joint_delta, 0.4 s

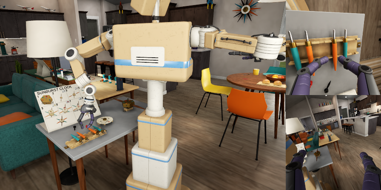R joints 105 123 -100 101 -56 70 144, 232 -452 494, 54 83 -14, 79 -55 -27, 126, tips 0 -74 146, 0 74 147. L joints -49 63 -76 110 31 -45 42, -226 387 85, -26 9 -96, -90 33 27, 22, tips 0 20 146, 0 -19 146. Torso joints 698. Base. Camera -1069 -386 637, 87 38 -31, 40 -92 -2

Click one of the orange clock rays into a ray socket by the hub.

L497492498483502510502501t500500500i500500500 B500500500
